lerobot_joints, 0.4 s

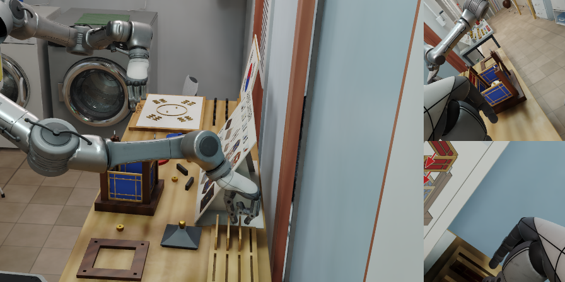R joints 58 26 -53 55 37 -54 41, 853 -187 81, 0 0 -100, 100 4 0, 5, tips 16 35 134, 17 66 136, 6 47 80, -11 43 71. L joints 23 62 -18 131 90 -76 -25, 481 250 202, 0 0 -100, -17 98 0, 17, tips 15 -27 134, 16 -75 136, 7 -46 80, -11 -44 71. Torso joints 760. Base. Camera 848 -1397 842, -6 91 -41, 100 9 4
{"right_j1.pos": 57.8, "right_j2.pos": 25.5, "right_j3.pos": -52.6, "right_j4.pos": 55.4, "right_j5.pos": 36.9, "right_j6.pos": -54.2, "right_j7.pos": 40.9, "right_grip.pos": 5, "right_thumb_x.pos": 16.0, "right_thumb_y.pos": 35.1, "right_thumb_z.pos": 134.4, "right_index_x.pos": 16.8, "right_index_y.pos": 66.2, "right_index_z.pos": 135.8, "right_middle_x.pos": 6.4, "right_middle_y.pos": 46.8, "right_middle_z.pos": 80.4, "right_ring_x.pos": -10.6, "right_ring_y.pos": 43.4, "right_ring_z.pos": 71.0, "left_j1.pos": 23.0, "left_j2.pos": 62.5, "left_j3.pos": -18.0, "left_j4.pos": 131.0, "left_j5.pos": 90.1, "left_j6.pos": -76.2, "left_j7.pos": -24.7, "left_grip.pos": 16, "left_thumb_x.pos": 14.8, "left_thumb_y.pos": -27.5, "left_thumb_z.pos": 133.7, "left_index_x.pos": 16.4, "left_index_y.pos": -74.7, "left_index_z.pos": 135.5, "left_middle_x.pos": 6.7, "left_middle_y.pos": -46.4, "left_middle_z.pos": 79.9, "left_ring_x.pos": -10.7, "left_ring_y.pos": -43.6, "left_ring_z.pos": 70.9, "t1.pos": 760.3, "forward.pos": 0.0, "left.pos": 0.0, "turn_left.pos": 0.0}

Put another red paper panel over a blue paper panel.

{"right_j1.pos": 57.4, "right_j2.pos": 25.1, "right_j3.pos": -52.8, "right_j4.pos": 54.5, "right_j5.pos": 36.3, "right_j6.pos": -53.2, "right_j7.pos": 41.1, "right_grip.pos": 5, "right_thumb_x.pos": 16.4, "right_thumb_y.pos": 34.4, "right_thumb_z.pos": 134.5, "right_index_x.pos": 16.5, "right_index_y.pos": 67.0, "right_index_z.pos": 135.9, "right_middle_x.pos": 6.2, "right_middle_y.pos": 46.9, "right_middle_z.pos": 79.7, "right_ring_x.pos": -10.7, "right_ring_y.pos": 43.9, "right_ring_z.pos": 71.2, "left_j1.pos": 23.0, "left_j2.pos": 62.4, "left_j3.pos": -18.0, "left_j4.pos": 130.9, "left_j5.pos": 90.1, "left_j6.pos": -76.2, "left_j7.pos": -24.8, "left_grip.pos": 17, "left_thumb_x.pos": 14.7, "left_thumb_y.pos": -27.0, "left_thumb_z.pos": 134.2, "left_index_x.pos": 16.0, "left_index_y.pos": -74.7, "left_index_z.pos": 135.5, "left_middle_x.pos": 6.6, "left_middle_y.pos": -46.6, "left_middle_z.pos": 79.9, "left_ring_x.pos": -10.7, "left_ring_y.pos": -43.5, "left_ring_z.pos": 70.4, "t1.pos": 760.2, "forward.pos": -0.2, "left.pos": 0.0, "turn_left.pos": 0.0}
